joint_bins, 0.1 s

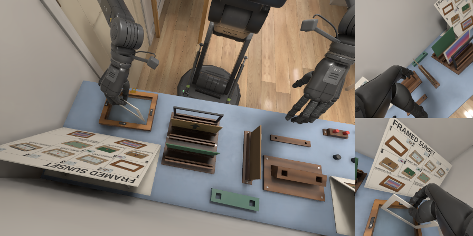R joints 59 51 -62 102 35 -75 63, 552 -275 910, 7 -2 -100, 97 -23 7, 0, tips 15 39 124, 24 51 125, 6 52 125, -10 42 56, -22 42 51. L joints 35 51 -22 135 45 -102 47, 399 246 992, 0 0 -100, -100 0 0, 96, tips 15 12 123, 21 -106 124, 4 -106 125, -13 -107 122, -28 -104 102. Torso joints 309. Base. Camera 735 -5 1446, -33 -12 -94, -35 94 1

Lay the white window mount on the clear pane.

127 128 128 126 128 132 125 0 128 128 128 128 128 128 128 128 128 128 128 128 128 128 128 128 128 128 128 128 128 128 255 128 128 128 128 128 128 128 128 128 128 128 128 128 128 128 128 128 128 128
